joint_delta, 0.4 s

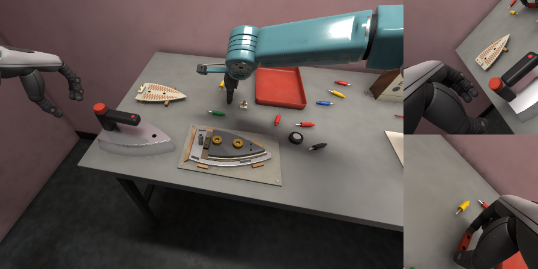R joints 117 24 -115 85 64 -66 89, 671 -145 823, -1 0 -100, 96 -29 -1, 18, tips 15 24 124, 16 69 125, 6 44 64. L joints 100 63 -68 118 75 -76 34, 546 244 937, 0 0 -100, -94 35 0, 38, tips 15 -20 125, 24 -73 126, 7 -74 126. Torso joints 159. Base. Camera 212 -8 1205, 63 -7 -77, -10 -99 0

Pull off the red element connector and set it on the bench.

R494499499499493503504485t501516496i502484496m500499501 Lt500500500i500500500m501500500 B500500500
